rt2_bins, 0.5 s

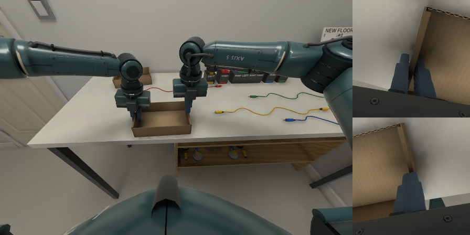R 474 -69 916, 1 0 -100, 1 -100 0, 0. L 471 135 880, 1 12 -99, 2 -99 -12, 9. Base. Camera 107 -4 1226, 72 -4 -69, -6 -100 0

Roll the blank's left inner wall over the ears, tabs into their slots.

0 128 128 128 128 128 128 254 127 128 137 128 127 128 186 128 128 128
